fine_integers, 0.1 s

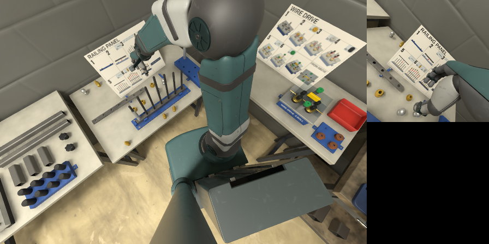R 530 219 271, 0 -4 -100, 90 44 -2, 50, tips 15 14 125, 24 79 125, 7 79 125. Base. Camera -6 158 814, 35 -10 -93, -28 -96 0
52979,21868,27104,16530,26476,-474,4956,1536,1426,12464,2394,7875,12503,663,7889,12528,0,0,0

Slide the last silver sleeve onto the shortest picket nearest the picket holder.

56931,17172,26095,17728,25573,-582,4969,1547,1402,12464,2392,7894,12504,660,7894,12524,-5,1,5
